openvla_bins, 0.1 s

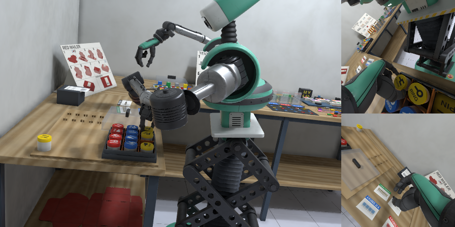R -128 -244 1673, -14 95 28, -94 -3 -35, 16, tips 15 31 124, 24 62 125, 6 62 125, -10 40 66, -22 39 59. L -89 56 1325, -13 95 29, -54 18 -82, 30, tips 15 -15 124, 15 -76 125, 6 -45 62, -11 -43 56, -22 -42 51. Camera 1298, 13 -95 -28

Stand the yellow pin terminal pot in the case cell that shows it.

128 128 128 128 128 128 43 128 128 128 128 128 128 128 128 128 128 128 128 128 128 128 128 128 128 128 128 128 98 128 127 128 128 128 128 128 129 130 128 127 127 128 128 128
